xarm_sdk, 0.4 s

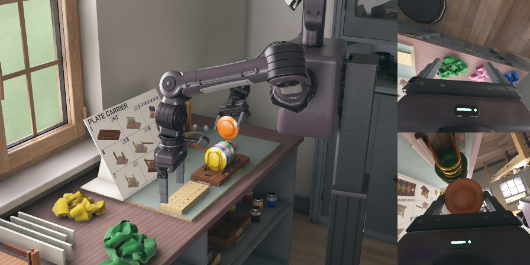R 388 -255 184, 1 87 -49, -94 18 30, 94. L 332 505 286, 0 0 -100, 0 100 0, 110. Base. Camera -159 1765 973, 29 -88 -36, -95 -32 0
right.set_servo_cartesian([387.9, -254.7, 183.5, 148.6, 55.1, -127.2])
right.set_gripper_position(725)
left.set_servo_cartesian([331.8, 505.4, 285.7, -179.9, -0.1, -179.9])
left.set_gripper_position(850)
base.move(0.0, 0.0, 0.0)

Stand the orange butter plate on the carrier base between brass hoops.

right.set_servo_cartesian([386.9, -254.0, 176.4, 147.6, 55.2, -128.0])
right.set_gripper_position(679)
left.set_servo_cartesian([331.6, 505.6, 285.6, -179.9, -0.1, -179.9])
base.move(-0.1, -0.1, 0.0)
